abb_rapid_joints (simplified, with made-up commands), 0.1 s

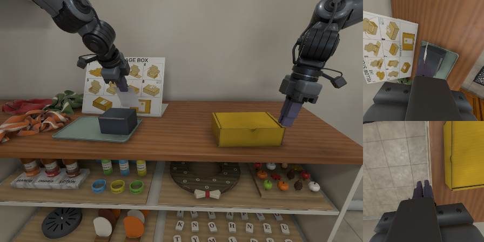R joints 54 42 -101 115 -57 -34 56, 278 -127 147, 0 17 -99, 100 9 1, 7. L joints 60 77 -108 111 -8 -31 5, 442 390 200, 58 -4 -82, -81 6 -58, 0. Torso joints 698. Base. Camera -250 154 383, 91 4 -41, 4 -100 -1
T_ROB_R: MoveAbsJ [54.1,42.3,-100.6,115.1,-56.7,-34.0,56.0], v10, fine, tool0;
T_ROB_R: g_MoveTo 6.9;
T_ROB_L: MoveAbsJ [60.0,77.2,-108.3,111.5,-7.8,-30.9,5.0], v10, fine, tool0;
T_ROB_L: g_MoveTo 0.3;
Set_torso [698.4];
Set_base [0.0,0.0,0.0];

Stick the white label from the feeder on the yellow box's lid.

T_ROB_R: MoveAbsJ [54.2,42.3,-100.6,115.4,-56.8,-34.0,56.2], v20, fine, tool0;
T_ROB_R: g_MoveTo 0.0;
T_ROB_L: MoveAbsJ [60.5,70.9,-111.7,115.6,-2.7,-41.9,6.2], v400, fine, tool0;
T_ROB_L: g_MoveTo 0.5;
Set_torso [697.2];
Set_base [0.2,-0.1,0.0];
